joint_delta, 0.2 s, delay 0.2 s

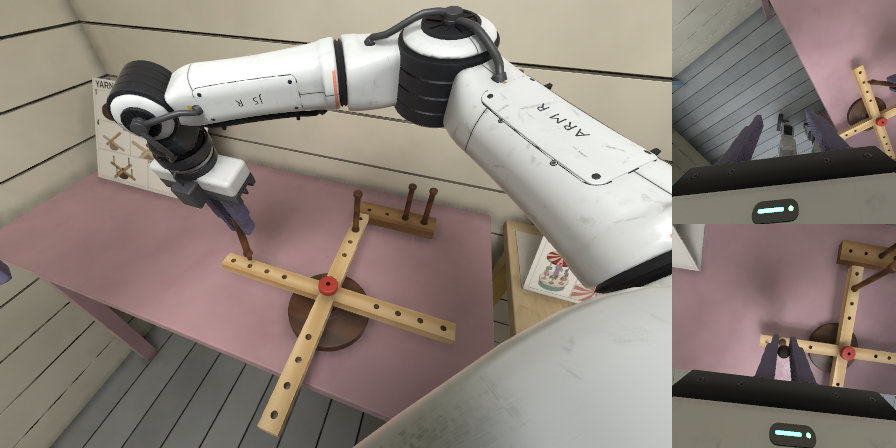R joints 101 11 -102 76 -91 90 -65, 548 -73 1008, 17 -20 -96, -76 -64 0, 19. L joints 111 45 -88 97 108 -105 72, 450 219 1140, 0 0 -100, 29 -96 0, 80. Torso joints 407. Base. Head -30 45. Camera 141 -40 1379, 61 -35 -71, -50 -87 0

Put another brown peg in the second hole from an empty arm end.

R486496495501494490507481 B500500500 E501500
